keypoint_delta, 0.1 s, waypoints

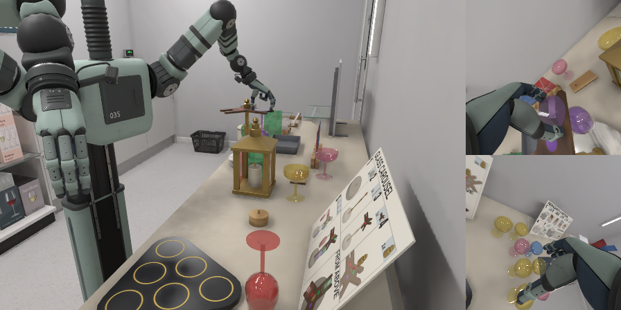R -215 165 395, -1 100 0, 46 0 -89, 81, tips 13 -10 103, 18 89 104, 3 90 105, -11 90 102. L 117 244 1276, 0 100 1, -100 0 7, 62, tips 13 -3 104, 20 -77 105, 6 -77 105, -8 -36 48. Base. Camera 513, 0 33 94, 100 1 0

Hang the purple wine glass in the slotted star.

R500500500499500499500500499 L499501501493500500510499497t500506500i500495500m500494500r500501502 B500500500
